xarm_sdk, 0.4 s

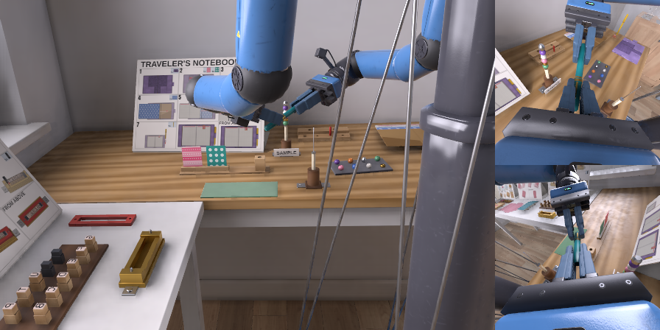R 439 -92 170, 5 92 -39, 100 -6 -2, 13. L 443 -19 154, -4 -89 -45, -100 5 -1, 15. Base. Camera -484 621 495, 79 -47 -39, -53 -85 -5
right.set_servo_cartesian([438.6, -92.0, 169.6, -177.4, -67.3, 84.1])
right.set_gripper_position(116)
left.set_servo_cartesian([442.5, -19.3, 154.2, -179.1, -63.1, -93.7])
left.set_gripper_position(133)
base.move(0.0, 0.0, 0.0)

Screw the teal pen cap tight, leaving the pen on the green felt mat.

right.set_servo_cartesian([437.3, -91.9, 170.6, -117.8, -33.7, 13.1])
right.set_gripper_position(0)
left.set_servo_cartesian([442.3, -19.3, 154.3, -178.4, -63.1, -94.2])
left.set_gripper_position(0)
base.move(-0.1, 0.0, 0.0)
